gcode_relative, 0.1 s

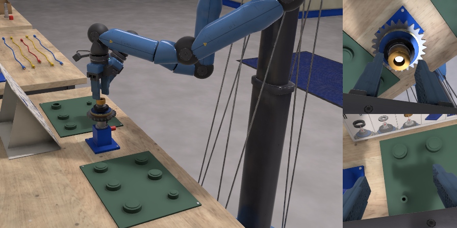R 481 -383 181, 65 -2 -76, -5 -100 -1, 94. L 542 -193 208, -1 0 -100, -82 -58 0, 48. Base. Camera 1062 1208 782, -46 -79 -40, -87 49 3

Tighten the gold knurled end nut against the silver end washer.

T2 G91 G1 X0.0 Y-0.2 Z-6.5
